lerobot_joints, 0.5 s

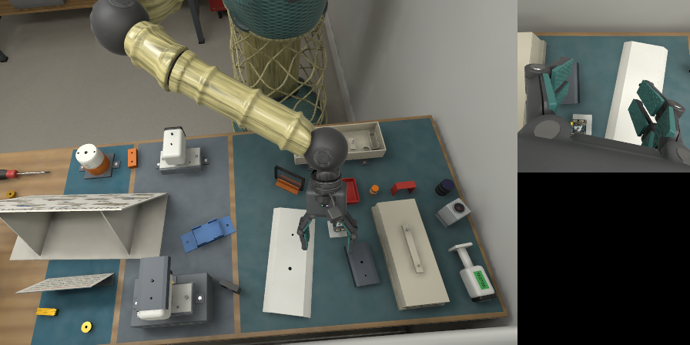R joints 109 33 63 89 73 59 90, 965 -164 990, 57 -7 -82, -38 -90 -19, 88. Torso joints 616. Camera 1135 -330 1741, -45 7 -89, 25 97 -5
{"j1.pos": 108.9, "j2.pos": 33.2, "j3.pos": 63.1, "j4.pos": 88.7, "j5.pos": 72.6, "j6.pos": 58.6, "j7.pos": 89.9, "grip.pos": 78, "t1.pos": 615.9}

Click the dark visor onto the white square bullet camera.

{"j1.pos": 101.6, "j2.pos": 20.0, "j3.pos": 63.2, "j4.pos": 69.9, "j5.pos": 80.5, "j6.pos": 56.1, "j7.pos": 65.1, "grip.pos": 78, "t1.pos": 616.0}
